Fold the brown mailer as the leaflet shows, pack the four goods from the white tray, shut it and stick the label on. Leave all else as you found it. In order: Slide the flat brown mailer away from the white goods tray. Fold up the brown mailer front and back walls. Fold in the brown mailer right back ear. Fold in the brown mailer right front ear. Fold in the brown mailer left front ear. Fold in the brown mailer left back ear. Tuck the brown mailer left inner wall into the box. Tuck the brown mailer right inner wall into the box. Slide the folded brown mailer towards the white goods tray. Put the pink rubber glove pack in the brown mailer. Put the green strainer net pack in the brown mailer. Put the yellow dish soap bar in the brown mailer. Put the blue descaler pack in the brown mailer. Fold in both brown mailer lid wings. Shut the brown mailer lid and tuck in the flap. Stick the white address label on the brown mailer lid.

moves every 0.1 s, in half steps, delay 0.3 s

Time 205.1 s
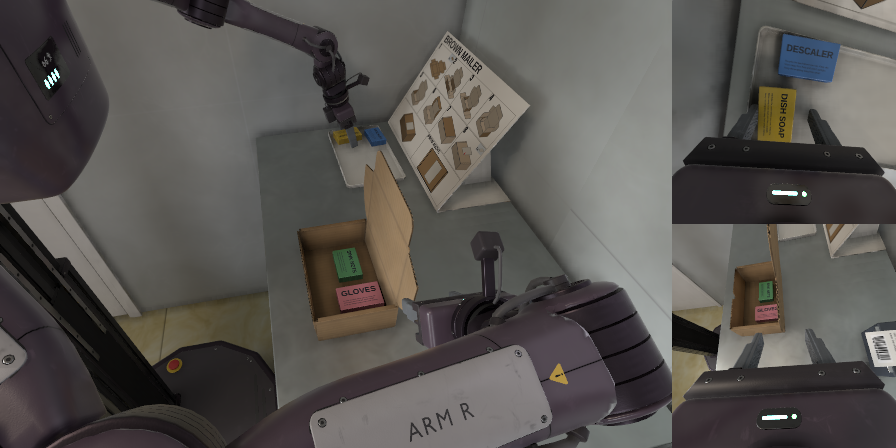C545 R530619329481571568598506520060e474555257 L505662501525597509534500406071e430556463

hold
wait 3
L497498498500500500490
hold
hold
hold
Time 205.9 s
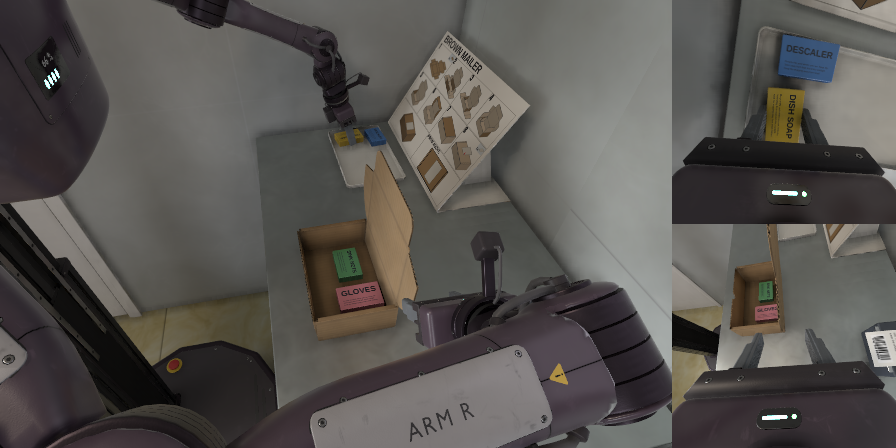C545 R530619329481571568598506520060e474555257 L505662501525597509534500406047e430556463

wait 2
L495478497
L496458495
L496438491
L495430476
L488442442500502500500e466472529
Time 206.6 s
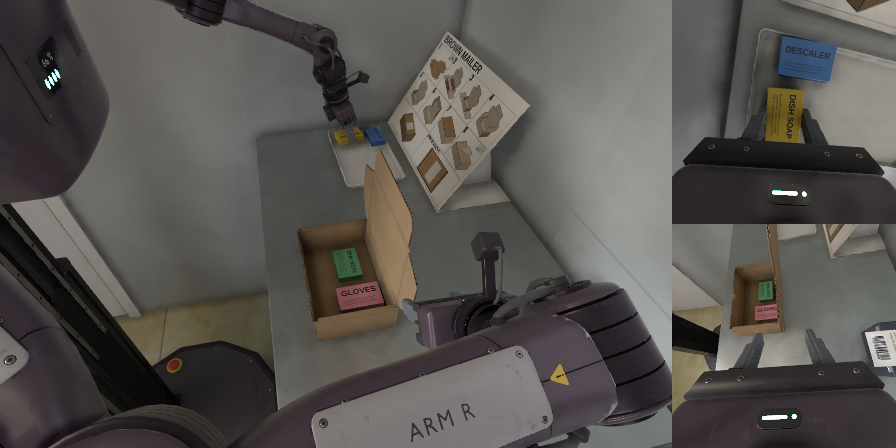C545 R530619329481571568598506520060e474555257 L504657500524597509534500406047e427554466

L485464405500504500500
L483480380500506500500
L480486369
L480490367499504502500
L480490367499506502500
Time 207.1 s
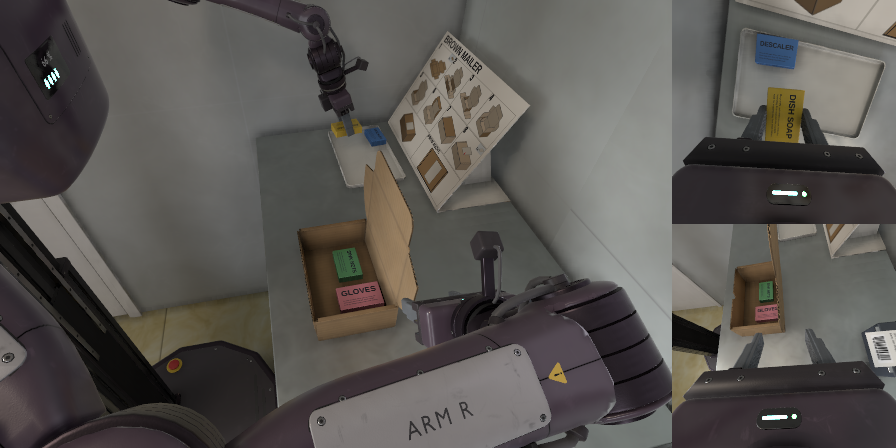C545 R530619329481571568598506520060e474555257 L502646482525596509532501405047e416548474

L480490367498506499500e512512491
L480490369498506499500e522516487
L481490368500506500500e530526481
L481492368500506500500e538534471
L487492369e548536463
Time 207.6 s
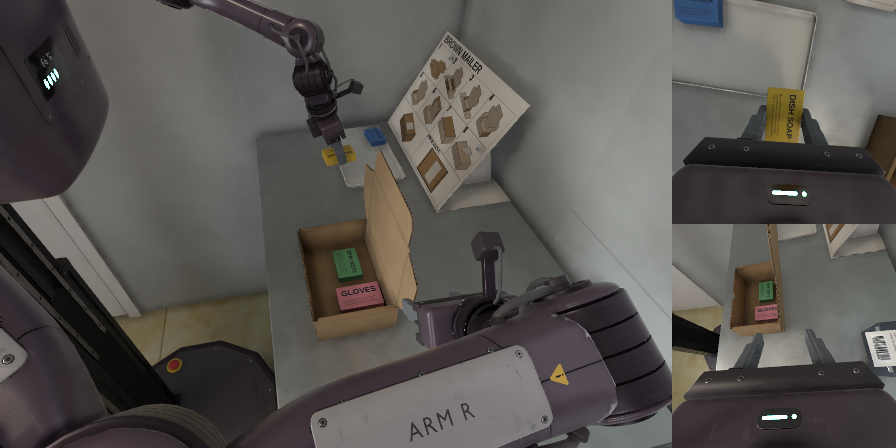C545 R530619329481571568598506520060e474555257 L496643442525597507527500404047e415551473

L494494373500504500500
L506494380500504500500
L515496385500504500500
L523500388
L524500389500502500500
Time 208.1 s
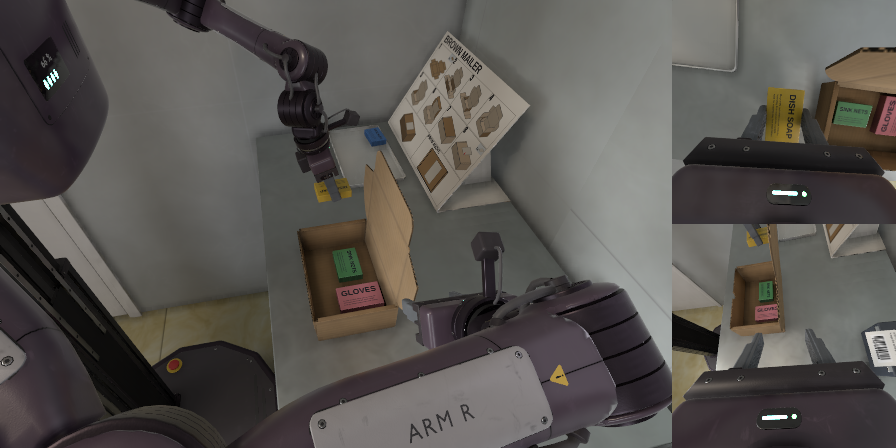C545 R530619328481571568598506520060e474555257 L496642408526596506523500403047e428561462

L526500390e567518414
L526500390500502500500
L526498390
L524498393500502500500
L520498416
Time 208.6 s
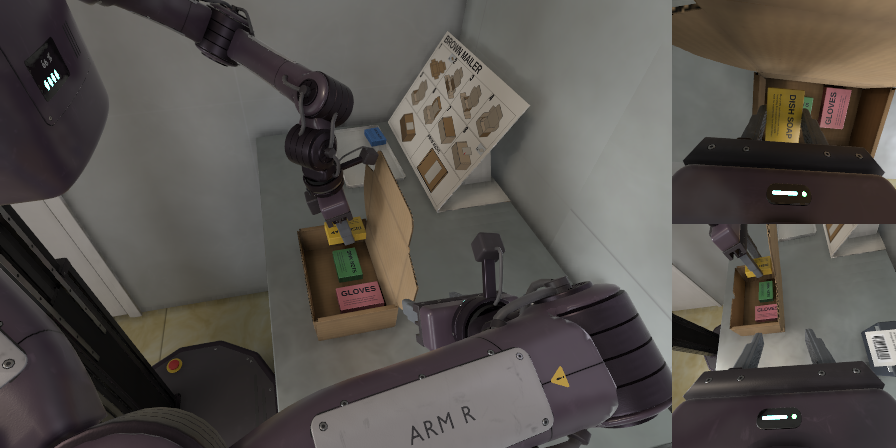C545 R530619328481571568598506520060e474555257 L504642377525597506521500402047e446568439

L512498442498502499500
L506498471
hold
hold
hold
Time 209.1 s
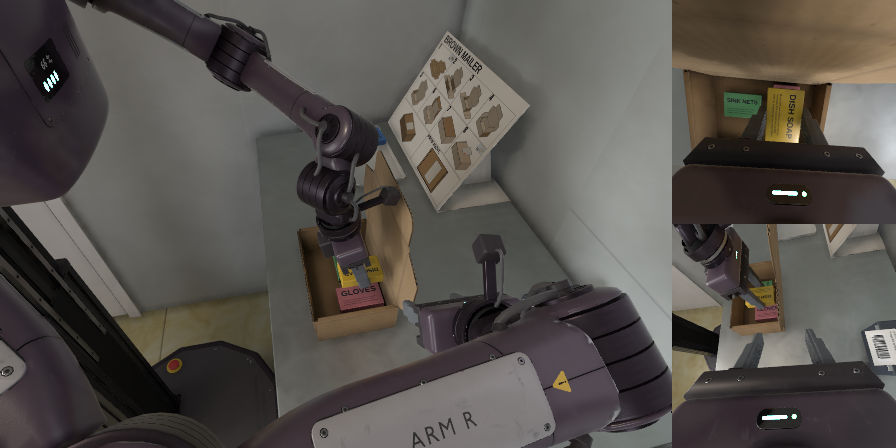C545 R530619328481571568598506520060e474555257 L508643359525597506520500402047e453569421

hold
hold
hold
hold
hold
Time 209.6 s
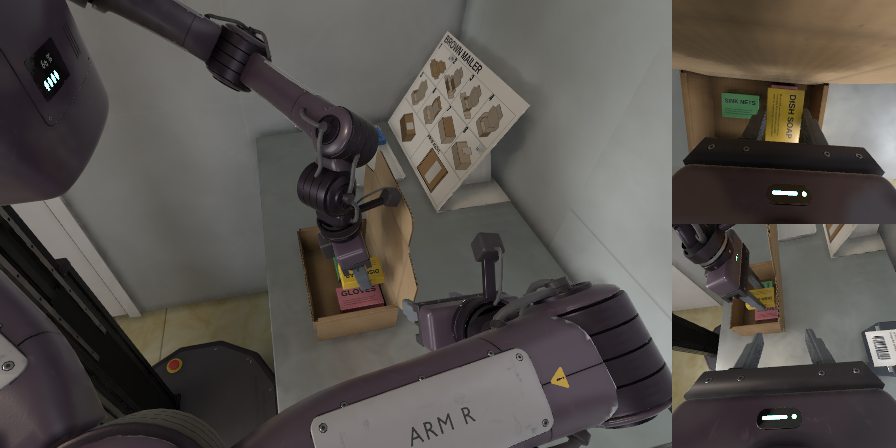C545 R530619328481571568598506520060e474555257 L508643359525597505520500402047e453569421

L498508503
L498524503
L496542502
L496554500
L497550501e500502493
L496538502
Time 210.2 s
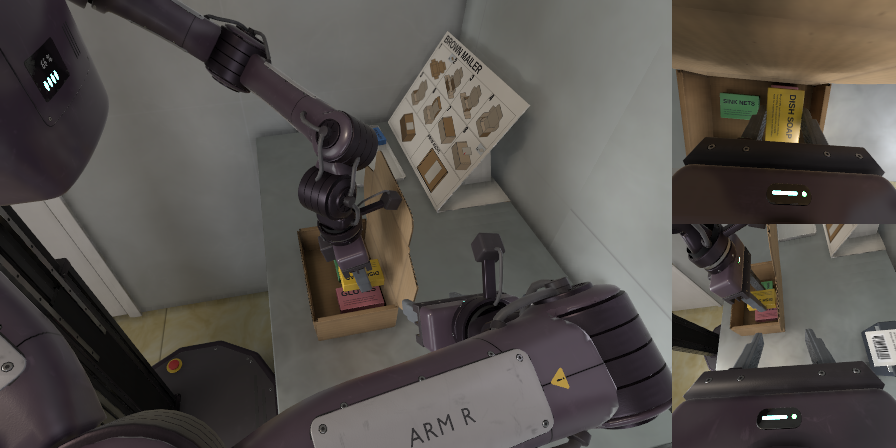C545 R530619328481571568598506520060e474555257 L508648360525597505520500402047e452570421

L499524502
L496514500
L497504501
hold
hold
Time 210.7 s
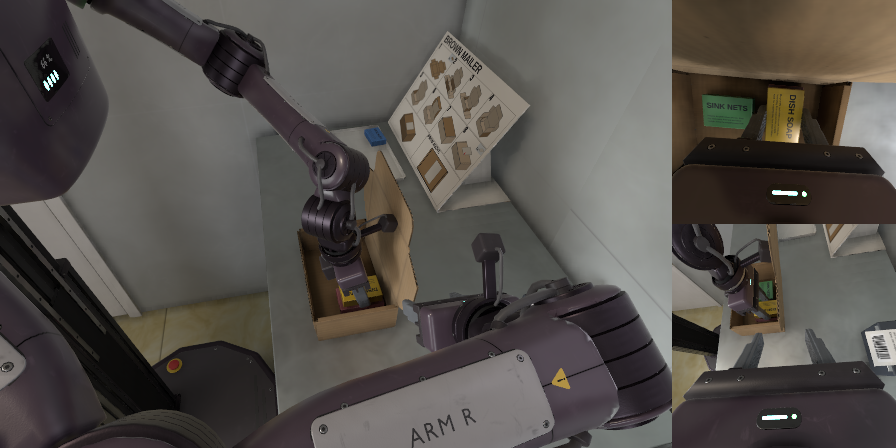C545 R530619328481571568598506520060e474555257 L508658359525597505520500402047e452571420

L496500502500500500514
L496500502500500500509
hold
hold
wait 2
L499494502
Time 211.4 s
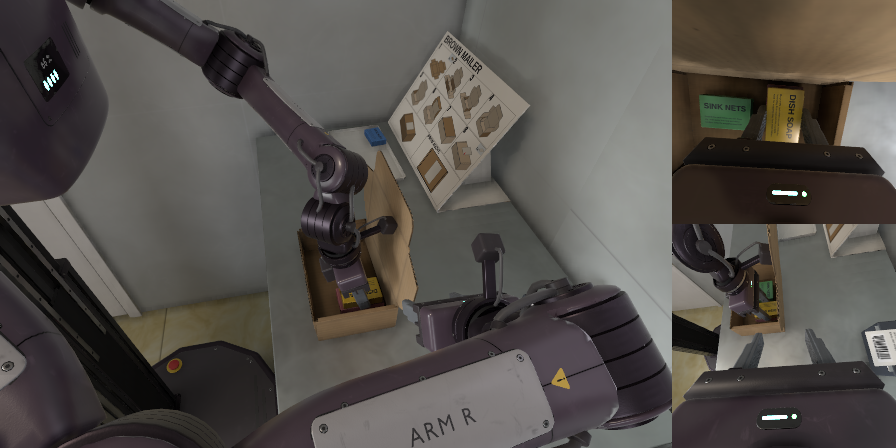C545 R530619328481571568598506520060e474555257 L508658359526597505520500402060e452571420

L499476502
L498452503
L496432511
L491426527500500500509
L481448568501500498500e487488560
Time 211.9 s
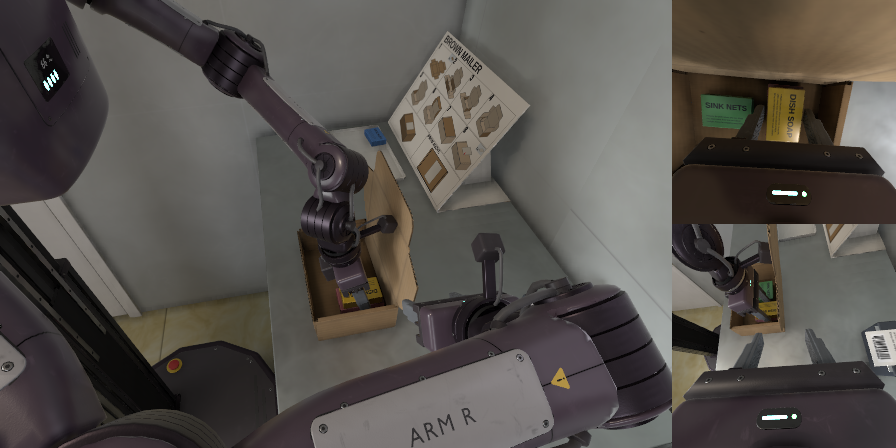C545 R530619328481571568598506520060e474555257 L508653360526597505520500402056e452571421

L471478606502500497516e467488594
L466494627501498494500e449486609
L464498630501498494508e437480609
L464496630500500496500e430472602
L466496627502500497505e425466595
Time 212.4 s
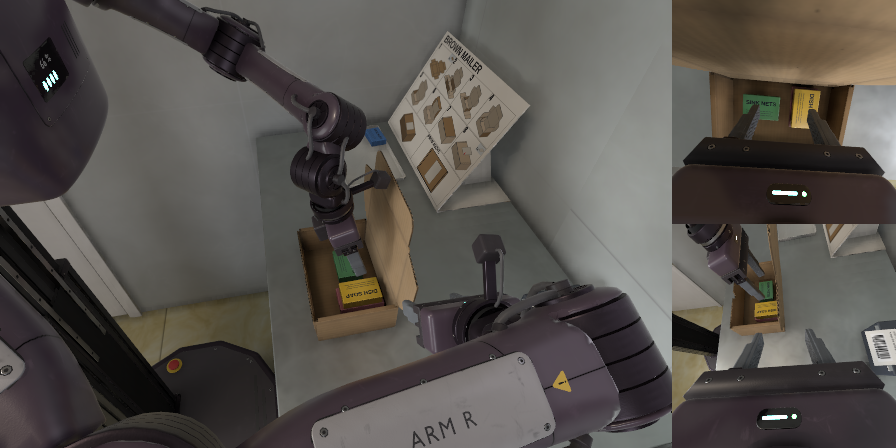C545 R530619328481571568598506520060e474555257 L504642377528596506520500402072e444568441

L476498626501498494500e425456583
L488500626502498492500e429450572
L503502623502500492500
L517502620502498492500
L531502616502498489500
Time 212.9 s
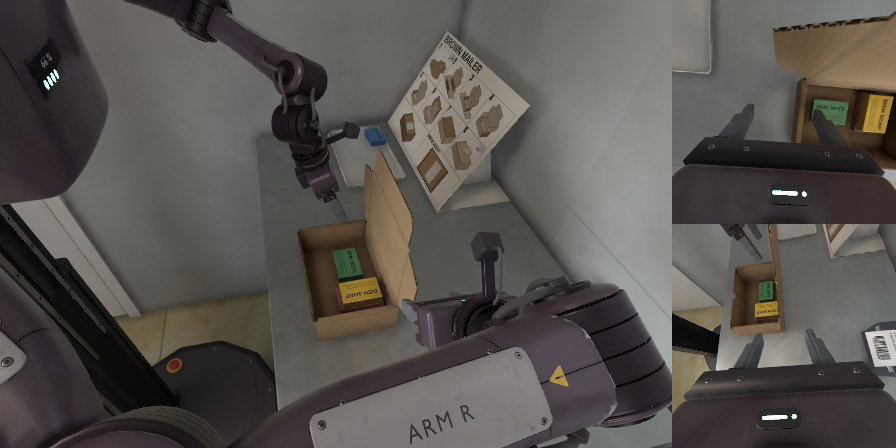C545 R530619328481571568598506520060e474555257 L496642415534594508522500402085e424557466

L538504616502498489505
L541504615502498489500
L541502615502498489500
L541502615503498490500e502488504
L541502615504498489497
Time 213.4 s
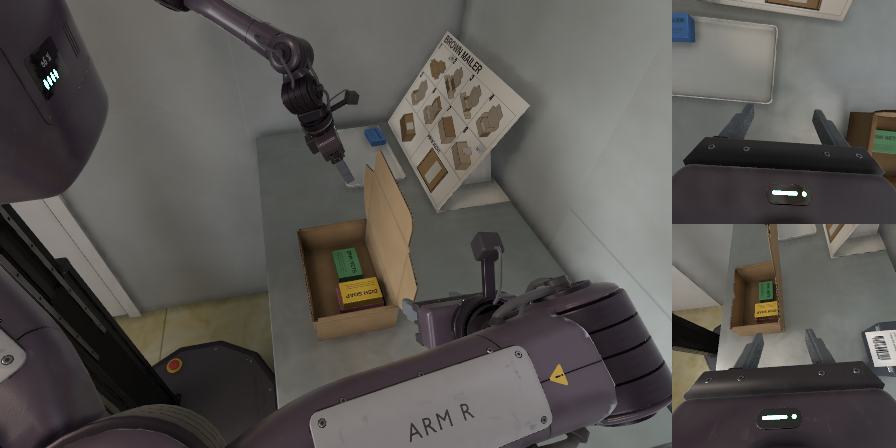C545 R530619328481571568598506520060e474555257 L504643445541591510523500403085e413549474

L541502615503498488500
L541502615502498489500
L541502615503498490500
L538502609503498490500
L531500588503498490500
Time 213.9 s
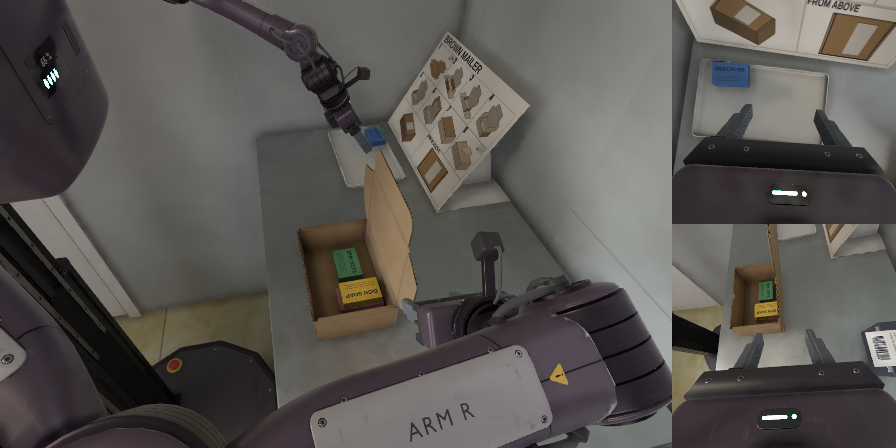C545 R530619329481571568598506520060e474555257 L515644477549586512525500403087e414548474

L521498562
L509498531500498496500
hold
L496498495500500500500
hold
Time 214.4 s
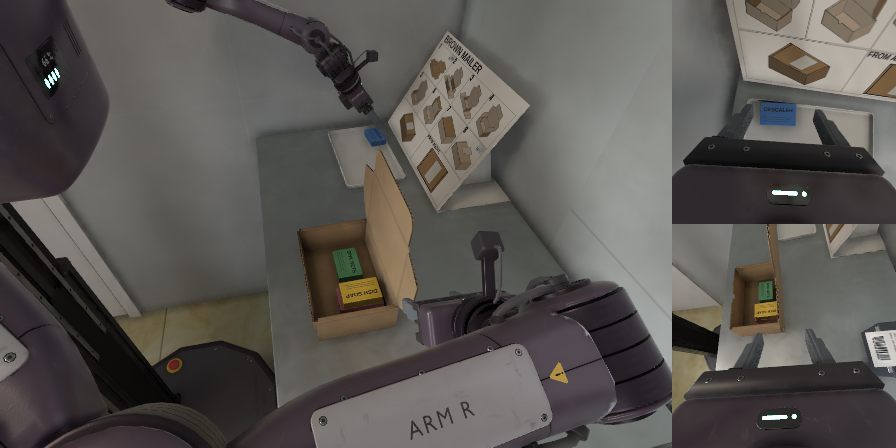C545 R530619329481571568598506520060e474555257 L524645501555582515526500403087e422551470

hold
hold
hold
L499498497
L499498495
hold
